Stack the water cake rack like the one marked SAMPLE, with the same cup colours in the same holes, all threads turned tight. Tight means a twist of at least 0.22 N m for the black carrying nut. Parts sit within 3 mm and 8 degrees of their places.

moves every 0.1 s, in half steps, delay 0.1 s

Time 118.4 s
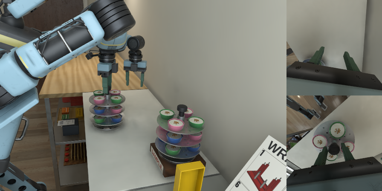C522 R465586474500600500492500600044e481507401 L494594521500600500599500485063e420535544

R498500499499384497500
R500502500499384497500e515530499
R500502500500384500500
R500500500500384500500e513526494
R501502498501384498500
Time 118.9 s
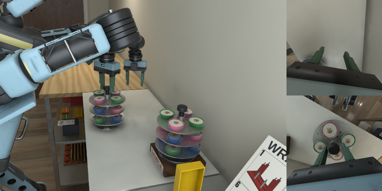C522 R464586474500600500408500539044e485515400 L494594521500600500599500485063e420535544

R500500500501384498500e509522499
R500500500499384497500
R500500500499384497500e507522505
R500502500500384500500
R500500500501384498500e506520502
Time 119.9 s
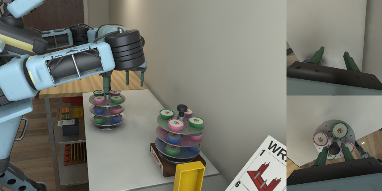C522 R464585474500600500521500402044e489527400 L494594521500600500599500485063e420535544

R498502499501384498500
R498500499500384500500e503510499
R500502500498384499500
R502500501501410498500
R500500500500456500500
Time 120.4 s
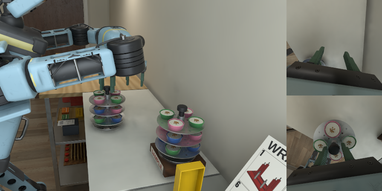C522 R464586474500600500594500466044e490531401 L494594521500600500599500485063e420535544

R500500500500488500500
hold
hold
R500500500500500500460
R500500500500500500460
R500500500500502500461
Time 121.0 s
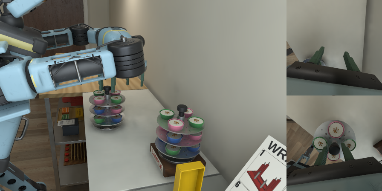C522 R464586474500600500596500472033e490532401 L494594521500600500599500485063e420535544

hold
R498500499500526500500
R498500499500572500500e498488499
R498500499499604502500
R500500500499614502500e497482497
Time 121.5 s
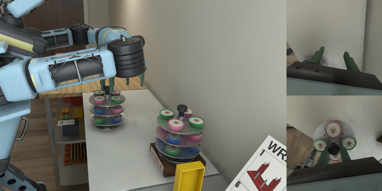C522 R464586474500600500580500440032e490530401 L494595521500600500599500485063e420536544

R498498499499616502500
R498498499501616503500e495478496
R498498499501616503500
R498498499501618503500
R498498499502618501500e496484499
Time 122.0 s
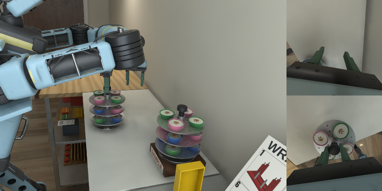C522 R464586474500600500484500401032e489525400 L494594521500600500599500485063e420535544

R498498499502616501500e494478498
R498498499502616501500e494478498
R500498500501616503500e494476500
R500498500501616503500
R498498499499616502500e490476503
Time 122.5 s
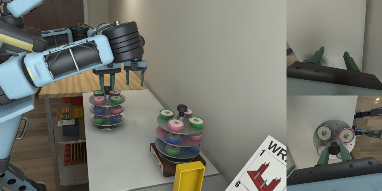C522 R464586474500600500405500468032e487519400 L494594521500600501599500485063e420535544

R498498499499616502500
R498498499499618502500e489474500
R500498500501618503500
R500498500501616503500e487472501
R499498502501616503500
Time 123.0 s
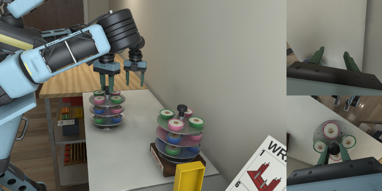C522 R464586474501600500428501570032e484512401 L493595521500600500599500485063e420535544

R499498502503616503500e485470501
R499498502503616503500
R499498502503616503500e480466501
R499498502504616501500
R499498502502616501500
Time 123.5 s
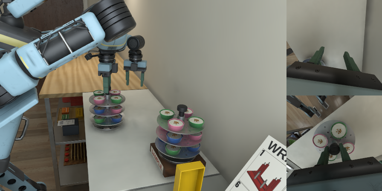C522 R464586473500600499529501596032e479504403 L494594521500600500599500485063e420535544

R499498502502590501500
R499498502503544499500
hold
hold
R499498502503500499512
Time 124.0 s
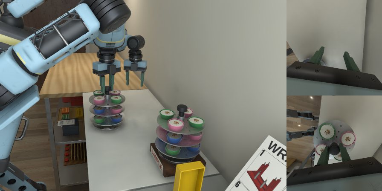C522 R464586473500600499573501569032e477501403 L494594521500600500599500485063e420535544

hold
hold
hold
R501500498500492500500e497496501
R501500498498452499500e505506498
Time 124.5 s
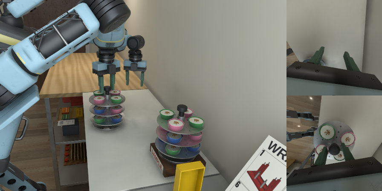C522 R464586474500600500572500569044e477500403 L494594521500600500599500485063e420535544

R500500500499408497500
R500502500501388498500
R500500500500384500500e523534492
R501500498498384499500
R500500500499384497500e516528498
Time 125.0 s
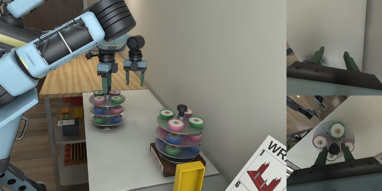C522 R464586474500600500492500600044e482509401 L494594521500600501599500485063e420536544

R500500500501384498500
R500500500500384500500e514528497
R501502498498384499500
R500500500501384498500e511526498
R499500502501384498500
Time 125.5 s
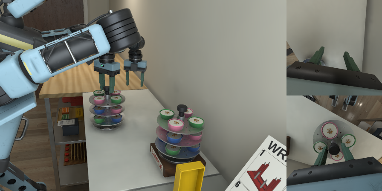C522 R464586474500600500408500539044e486516400 L494594521500600500599500485063e420535544

R500500500501384498500e507522503
R500502500498384499500
R500500500501382498500e506520500
R500502500501384498500
R501500498501384498500e506522500
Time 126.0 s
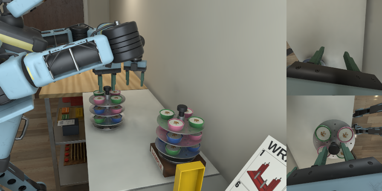C522 R464586474500600500423500436044e488523400 L494595521500600500599500485063e420536544

R500500500499384497500
R500502500498384499500e504514501
R500502500500384500500
R500500500501384498500
R500500500501384498500e504518500
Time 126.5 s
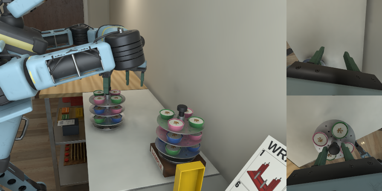C522 R464586474500600500521500402044e490528400 L494594521500600500599500485063e420535544

R500500500500384500500
R500500500500384500500e502510501
R500500500501390498500
R500500500501432498500
R500500500500476500500
